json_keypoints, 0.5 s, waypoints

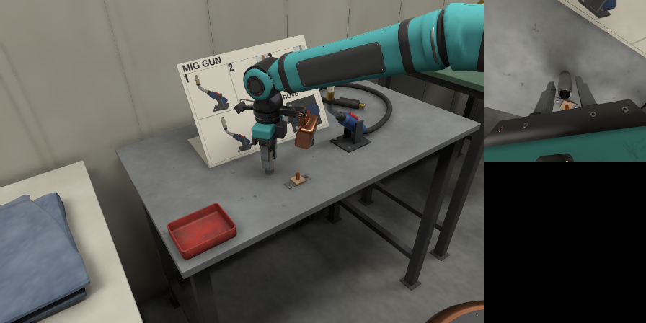R 693 278 47, 0 0 -100, 60 -80 0, 39. Camera 33 687 577, 74 -37 -57, -49 -87 -8
{"arm": {"points": [692.0, 277.8, 167.0, 674.8, 301.5, 47.0, 710.2, 254.0, 47.1]}}

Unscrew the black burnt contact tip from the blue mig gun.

{"arm": {"points": [688.7, 245.7, 320.6, 672.7, 270.1, 200.5, 705.5, 220.8, 200.7]}}
